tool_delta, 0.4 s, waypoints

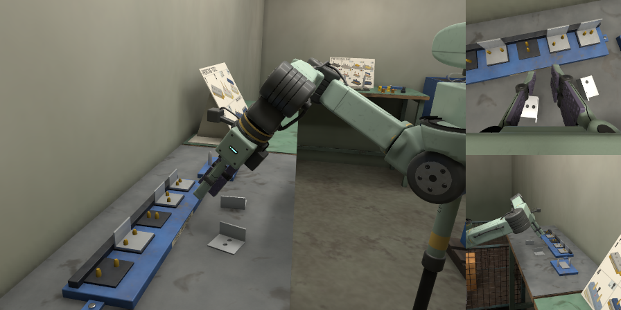R -41 273 619, -54 81 23, 39 0 92, 28. Camera 364, 1 32 95, 100 -3 0

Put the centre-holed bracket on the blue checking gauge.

R443484476494499509499
